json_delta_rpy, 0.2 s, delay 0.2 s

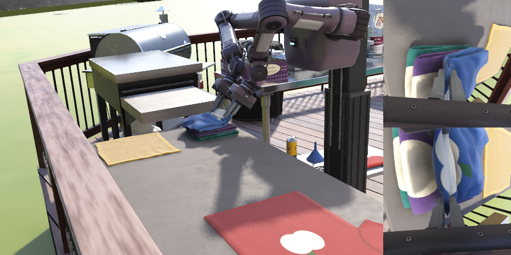R 434 -182 881, 64 12 -76, 77 0 64, 7. L 433 -66 880, 64 -11 -76, 77 4 64, 7. Base. Camera 1192 1460 1375, -35 -89 -30, -92 39 -7

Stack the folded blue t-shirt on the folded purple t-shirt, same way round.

{"right": {"grip": 0.06}, "left": {"grip": 0.04}}
